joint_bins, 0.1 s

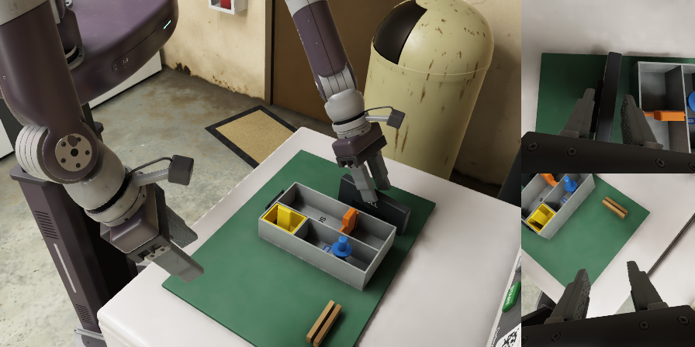R joints 50 11 61 86 64 33 43, 374 -386 200, 44 24 -86, 49 -87 1, 50. L joints -22 73 10 67 129 5 45, 612 -47 80, 48 -26 -84, -47 -88 0, 37. Torso joints 942. Camera 577 -749 680, -21 74 -64, 96 27 0

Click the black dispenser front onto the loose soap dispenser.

128 128 128 128 128 128 128 137 128 129 126 129 126 128 129 0 128
